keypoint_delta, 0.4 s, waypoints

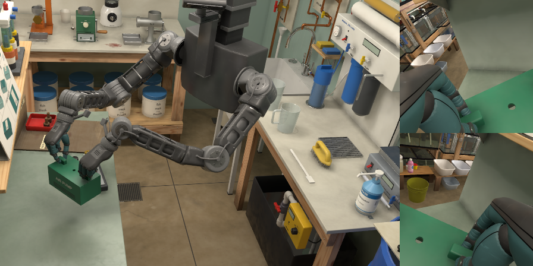R -391 1084 1404, 19 97 -15, -62 0 -79, 2, tips 15 34 124, 16 59 125, 7 45 63, -10 43 56. L -280 1080 1322, -20 97 15, 62 0 79, 2, tips 15 -35 124, 16 -60 125, 7 -45 63, -11 -43 56. Base. Camera 1342, 6 54 84, 99 -12 0

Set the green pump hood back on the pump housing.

R528504666489499481487499496t504531486i506469484m500500500r500500500 L486505625513500507512500522t504469485i506530484m500501501r500500500 B500500500
